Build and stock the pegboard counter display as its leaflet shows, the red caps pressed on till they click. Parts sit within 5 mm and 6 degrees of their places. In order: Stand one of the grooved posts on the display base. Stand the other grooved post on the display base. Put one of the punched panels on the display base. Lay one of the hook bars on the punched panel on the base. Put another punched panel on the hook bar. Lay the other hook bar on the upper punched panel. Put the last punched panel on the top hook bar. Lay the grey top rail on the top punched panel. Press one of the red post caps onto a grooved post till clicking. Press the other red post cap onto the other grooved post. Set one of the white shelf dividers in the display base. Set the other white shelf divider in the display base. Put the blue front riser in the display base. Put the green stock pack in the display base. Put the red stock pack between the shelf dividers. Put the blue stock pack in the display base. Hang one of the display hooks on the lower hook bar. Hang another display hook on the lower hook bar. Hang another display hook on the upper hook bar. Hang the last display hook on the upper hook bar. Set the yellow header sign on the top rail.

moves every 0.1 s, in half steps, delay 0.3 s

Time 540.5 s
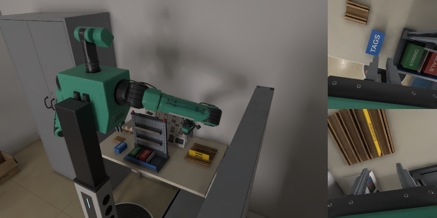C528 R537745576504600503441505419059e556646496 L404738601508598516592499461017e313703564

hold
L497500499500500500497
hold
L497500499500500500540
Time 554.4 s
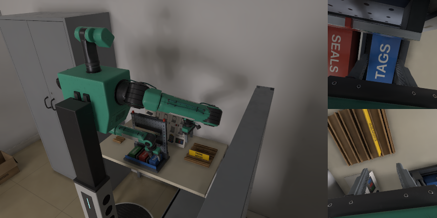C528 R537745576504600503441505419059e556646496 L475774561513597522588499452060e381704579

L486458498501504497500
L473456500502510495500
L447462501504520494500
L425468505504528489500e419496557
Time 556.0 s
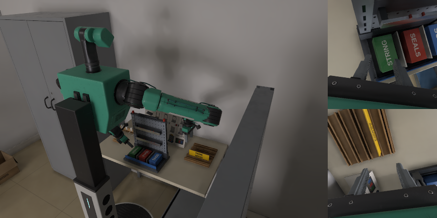C528 R537745577504600503441505419059e556646495 L425759587548585523559488420048e320687610

L482498611522478485500e476490492
L491496611524476484497e490502489
L497494610524476486500
L503496607524476486497
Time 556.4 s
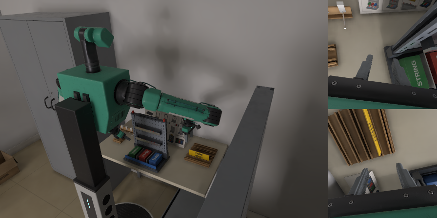C528 R537745577504600503441505419059e556646495 L418760610553575538566491426042e307680611

L509496607525474488500e526526490
L513500600525474488500e539530493
L517504596526476490500e548532493
L517510583523480491500e551532491
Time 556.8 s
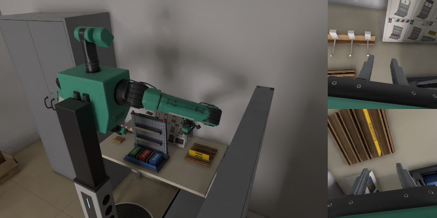C528 R537745577504600503441505419059e556646495 L417759635551561560578496438036e306681609

L514514557515486495500
L508516531
L503508512502498499500
hold
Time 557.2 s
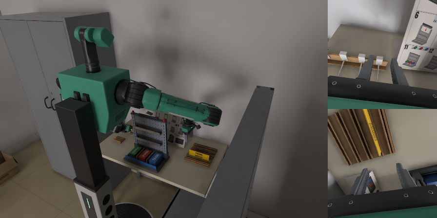C528 R537745577504600503441505419059e556646495 L421761655544546577587500451036e316688607

hold
hold
L503512505
L509524514499498498500
L511530519
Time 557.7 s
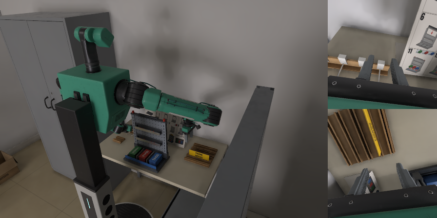C528 R537745577504600503441505419059e556646495 L422763657543544579588500452036e319690606

L513532518
L510530515
L507524514500500500493
L503520512e525504506
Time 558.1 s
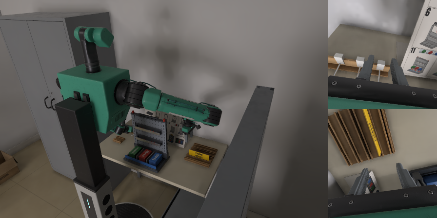C528 R537745577504600503441505419059e556646495 L424767660542544579588499453036e323692606

L504516509
L502508504
hold
L497498499
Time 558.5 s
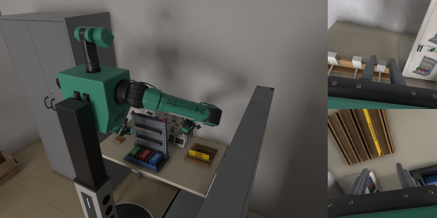C528 R537745577504600503441505419059e556646495 L426774664542544579588499453029e329694605

L497498499500500500471
hold
hold
hold
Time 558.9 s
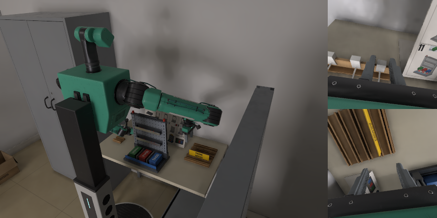C528 R537745577504600503441505419059e556646495 L426775664542545579588499453029e330694606

L497492499
L497478499
L497466499
L497464499
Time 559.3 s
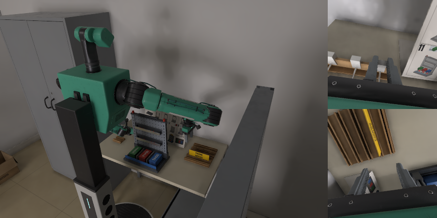C528 R537745577504600503441505419059e556646495 L426775664542545579588499453019e330694606

L499472498
hold
hold
hold
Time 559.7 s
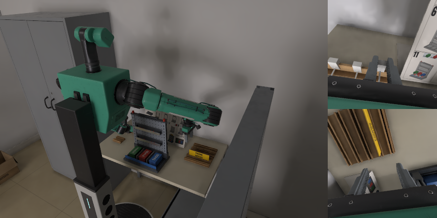C528 R537745577504600503441505419059e556646495 L426769664542545579588499453019e327692607

L490494485503502501500
L482488467506502504500
L471482445510504506500e471496490
L466478425511504510500e463494487
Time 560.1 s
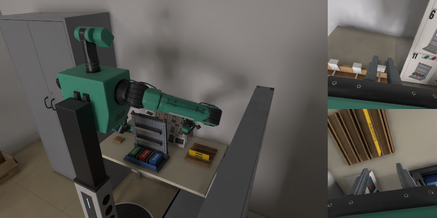C528 R537745577504600503441505419059e556646495 L426767664542545579588499453019e326692607

L465474413512506512500e461496479
L468474405512506512500e463500473
L473472402512506512500e471504472
L481472400511504510500e479508470
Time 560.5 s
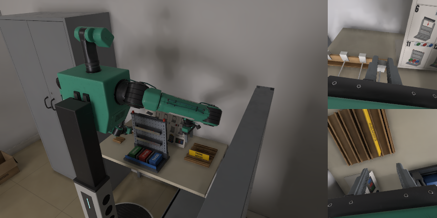C528 R537745577504600503441505419059e556646495 L421764653542542580587507451019e319691604

L492470400510504506500e489512468
L503472399509504505500e499518465
L514472400506502504500e509524463
L526470401504502503500e519528460
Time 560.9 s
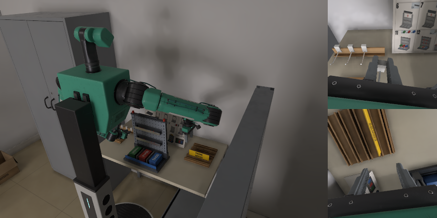C528 R537745576504600503441505419059e556646495 L415757629542538582583520448019e312691598

L537466407502500499500e528530458
L543466410500500496500e536532459
L551462418497498490500e542532458
L559458425496498487500e548532457
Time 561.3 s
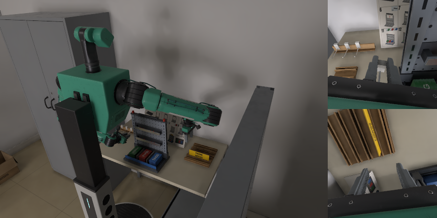C528 R537745576504600503441505419059e556646495 L419751607543536583582524447019e313696590

L567454432494496483500e555530458
L571454444492494479500e561528462
L569462467490494480500e560522471
L560474487492496484500e551516482
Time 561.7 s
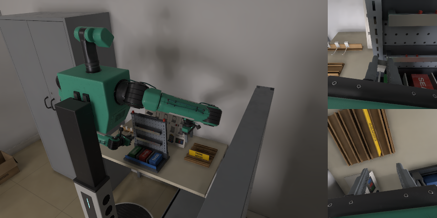C528 R537745576504600503441505419059e556646496 L430744592544535583584518448019e322703580

L544492503495498489500e538508495
L525506515497498493500
L509506514
hold
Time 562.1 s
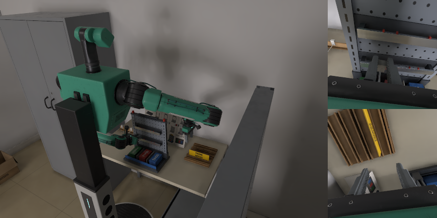C528 R537745576504600503441505419059e556646496 L445736584545534583587503451019e334708573

hold
L498500496
L497500499
L499502507
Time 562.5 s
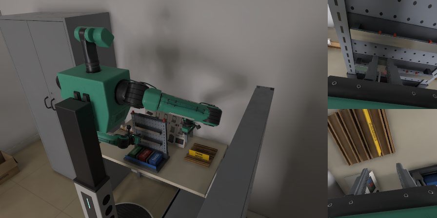C528 R537745577504600503441505419059e556646496 L449737586545534582588500452019e337708574

L501506515
L500510513499500498500
L499512507
L499510503
